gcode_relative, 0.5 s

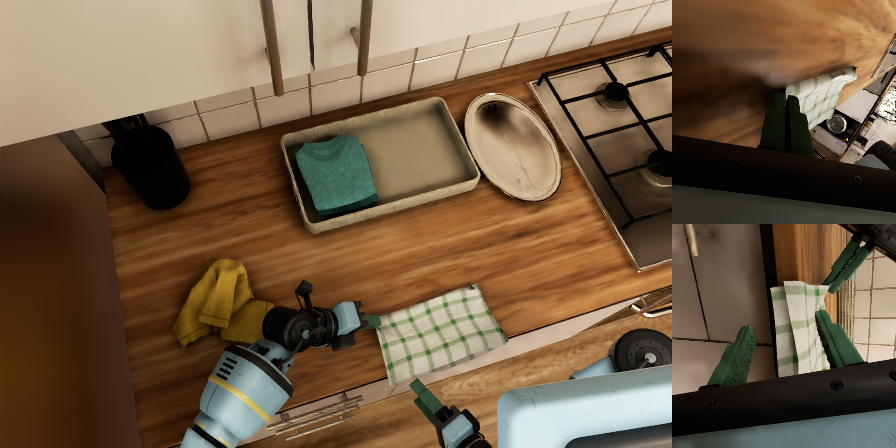R 368 182 912, 76 52 -38, 31 23 92, 60. L 505 265 932, 20 -74 -64, 18 -62 77, 2. Base. Camera 248 348 1944, 42 -1 -91, -2 -100 1

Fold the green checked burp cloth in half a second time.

T2 G91 G1 X2.3 Y0.6 Z-0.2 A0.0 B0.0 C0.0 S0.0
